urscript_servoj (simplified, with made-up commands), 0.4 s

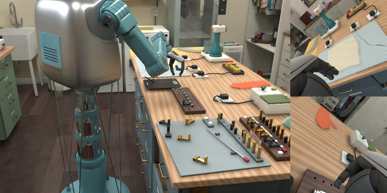R joints 30 22 -38 102 -4 -112 86, 466 -244 124, 1 1 -100, 53 -85 0, 12, tips 15 28 124, 15 66 126, 7 44 74. L joints 94 71 -106 111 -116 44 -144, 479 324 221, 0 0 -100, -97 26 0, 96, tips 15 12 123, 21 -106 124, 4 -106 125. Torso joints 467. Base. Camera -827 -1228 632, 67 64 -37, 69 -72 0
right: servoj([0.5244, 0.3766, -0.6620, 1.7876, -0.0700, -1.9545, 1.5055])
right: rq_move(223)
right: set_thumb([0.015, 0.028, 0.124])
right: set_index([0.015, 0.066, 0.126])
right: set_middle([0.007, 0.044, 0.074])
left: servoj([1.6383, 1.2400, -1.8518, 1.9303, -2.0294, 0.7722, -2.5050])
left: rq_move(0)
left: set_thumb([0.015, 0.012, 0.123])
left: set_index([0.021, -0.106, 0.124])
left: set_middle([0.004, -0.106, 0.125])
set_torso([0.467])
set_base([0.000, 0.000, 0.0000])

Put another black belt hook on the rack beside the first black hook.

right: servoj([0.2534, 0.2106, -0.2993, 1.9486, -0.4240, -2.0143, 1.3017])
right: rq_move(221)
right: set_thumb([0.015, 0.027, 0.125])
left: servoj([1.6393, 1.2390, -1.8515, 1.9319, -2.0316, 0.7751, -2.5023])
set_base([0.000, 0.000, -0.0001])
